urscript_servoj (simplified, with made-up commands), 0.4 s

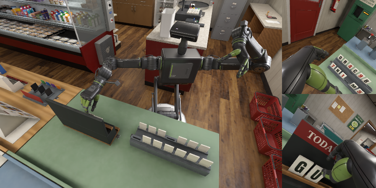R joints 112 88 -90 97 54 -57 40, 516 -579 212, 44 -22 -87, 79 -37 49, 12, tips 15 27 125, 15 66 125, 7 43 70, -10 41 63, -22 40 55. L joints 119 53 -50 120 89 -99 126, 376 144 399, 41 -73 -55, -83 -55 10, 96, tips 15 12 123, 21 -106 124, 4 -106 125, -13 -107 122, -28 -104 102. Torso joints 310. Base. Camera 959 -305 787, -70 0 -71, -1 100 0
right: servoj([1.9619, 1.5285, -1.5723, 1.6894, 0.9402, -1.0027, 0.6898])
right: rq_move(222)
right: set_thumb([0.015, 0.027, 0.125])
right: set_index([0.015, 0.066, 0.125])
right: set_middle([0.007, 0.043, 0.070])
right: set_ring([-0.010, 0.041, 0.063])
right: set_little([-0.022, 0.040, 0.055])
left: servoj([2.0749, 0.9217, -0.8763, 2.1021, 1.5506, -1.7215, 2.2069])
left: rq_move(0)
left: set_thumb([0.015, 0.012, 0.123])
left: set_index([0.021, -0.106, 0.124])
left: set_middle([0.004, -0.106, 0.125])
left: set_ring([-0.013, -0.107, 0.122])
left: set_little([-0.028, -0.104, 0.102])
set_torso([0.310])
set_base([0.000, 0.000, 0.0000])

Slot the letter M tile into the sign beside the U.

right: servoj([1.9264, 1.4584, -1.5394, 1.8833, 0.8335, -1.1636, 0.9164])
right: rq_move(223)
right: set_thumb([0.015, 0.028, 0.125])
right: set_index([0.016, 0.066, 0.126])
right: set_middle([0.006, 0.044, 0.074])
right: set_ring([-0.010, 0.041, 0.066])
right: set_little([-0.021, 0.039, 0.059])
left: servoj([2.0750, 0.9209, -0.8766, 2.1020, 1.5503, -1.7217, 2.2073])
